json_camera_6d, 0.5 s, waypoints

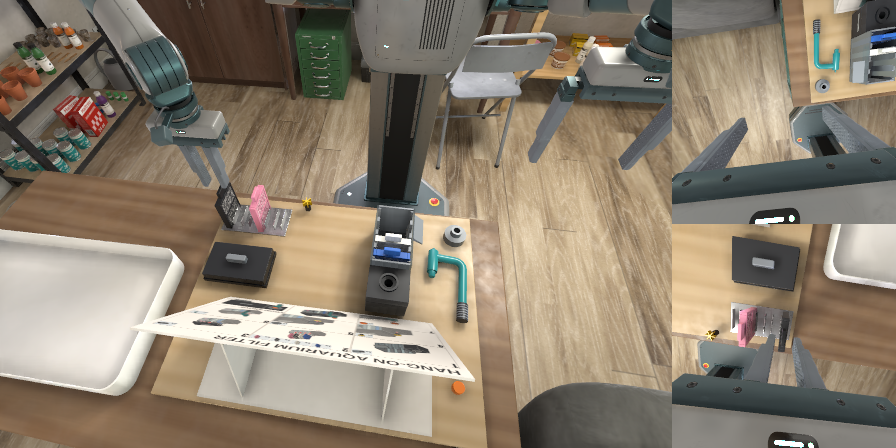R -261 -95 740, 5 57 82, -99 -10 13, 30. L 395 -109 554, 5 56 82, -99 -10 13, 128. Base. Camera 696, -5 -57 -82
{"right": {"position": [-0.261, -0.095, 0.740], "rotation": [-0.153, 0.818, -0.555, -0.987, -0.097, 0.129], "gripper": 0.030}, "left": {"position": [0.395, -0.109, 0.554], "rotation": [-0.159, 0.819, -0.551, -0.986, -0.104, 0.129], "gripper": 0.128}, "base": [0.000, 0.000, 0.000]}

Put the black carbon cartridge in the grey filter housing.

{"right": {"position": [-0.258, -0.077, 0.767], "rotation": [-0.154, 0.818, -0.554, -0.987, -0.099, 0.128], "gripper": 0.030}, "left": {"position": [0.395, -0.109, 0.554], "rotation": [-0.159, 0.820, -0.551, -0.986, -0.104, 0.129], "gripper": 0.128}, "base": [0.000, 0.000, 0.000]}
